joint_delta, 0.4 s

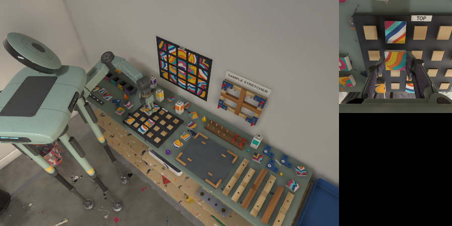R joints 30 107 85 105 72 90 -100, 268 -475 62, -1 0 -100, -59 -81 0, 49. Torso joints 607. Base. Camera -666 -728 1162, 63 7 -77, 7 -100 -4

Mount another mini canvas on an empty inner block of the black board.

R499495507506508492499492 B500500500
